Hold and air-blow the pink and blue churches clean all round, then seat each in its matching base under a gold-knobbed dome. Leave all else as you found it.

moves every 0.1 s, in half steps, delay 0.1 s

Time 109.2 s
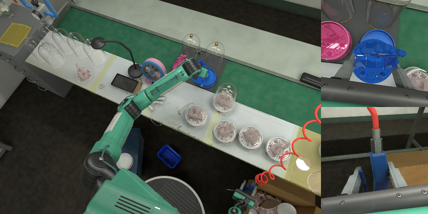C567 R594865271555537575583483447053e569786159 L533787416526590536587495450071e437762356

L528516519494494511500
L512526512
L501530506
L498520500500500498500
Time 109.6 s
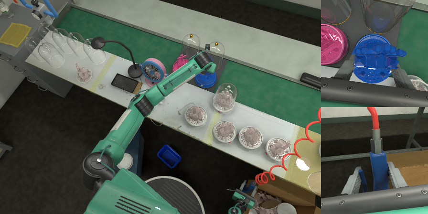C567 R594865271555537575583483447053e569786158 L540791421516593532589500454071e450755357

hold
L498498498500500500500
hold
hold
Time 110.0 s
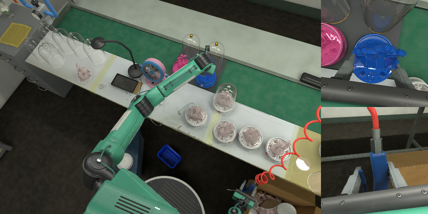C567 R594865271555537575583483447053e569786158 L540794421517593531589499454071e451756356

hold
R498498500
L496496501
R498496500
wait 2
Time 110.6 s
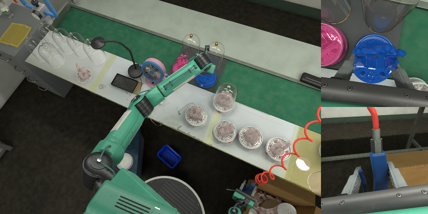C567 R594865271555537575583483447053e569786159 L539794421517593531589499454071e450756356

hold
R510502523500496500500 L502512498
R523506547500492498500 L504526499498502498500
R526506552500494498500 L502528502
R520504545 L498520502
